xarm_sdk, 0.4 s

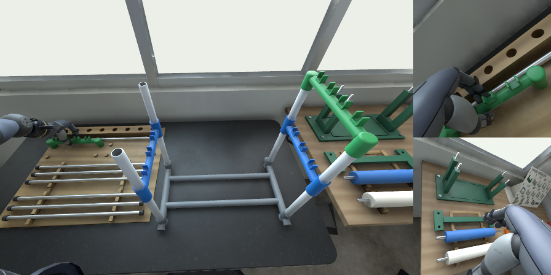R 381 -440 343, 0 0 -100, 88 -48 0, 96, tips 15 -12 123, 21 106 124, 4 106 125, -13 107 122, -28 104 102. L 549 622 43, 0 0 -100, -99 -13 0, 20, tips 15 -29 125, 24 -64 126, 7 -65 125, -10 -40 66, -21 -39 60. Base. Head 6 49. Camera 128 8 611, 66 6 -75, 10 -100 0
right.set_servo_cartesian([380.6, -439.7, 343.2, -179.8, 0.0, 61.2])
right.set_gripper_position(850)
right.move_thumb(14.9, -12.0, 123.1)
right.move_index(21.1, 105.6, 124.2)
right.move_middle(4.0, 106.3, 125.3)
right.move_ring(-12.5, 106.7, 121.6)
right.move_little(-28.1, 104.4, 102.2)
left.set_servo_cartesian([548.8, 622.2, 42.8, 179.8, -0.2, -82.5])
left.set_gripper_position(177)
left.move_thumb(15.3, -29.4, 124.7)
left.move_index(24.0, -64.0, 125.8)
left.move_middle(6.6, -64.8, 125.4)
left.move_ring(-10.0, -40.0, 66.1)
left.move_little(-21.1, -38.8, 59.5)
base.move(0.0, 0.0, 0.0)
head.move(5.6, 48.8)

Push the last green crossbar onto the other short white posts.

right.set_servo_cartesian([380.6, -439.8, 343.2, -179.8, 0.0, 61.2])
left.set_servo_cartesian([548.8, 622.2, 42.9, 179.8, -0.2, -82.5])
left.set_gripper_position(13)
left.move_thumb(15.3, -35.0, 124.1)
left.move_index(23.3, -59.1, 125.1)
left.move_middle(6.7, -61.7, 124.6)
left.move_ring(-10.0, -40.0, 65.9)
left.move_little(-21.5, -38.7, 59.4)
head.move(5.7, 48.7)
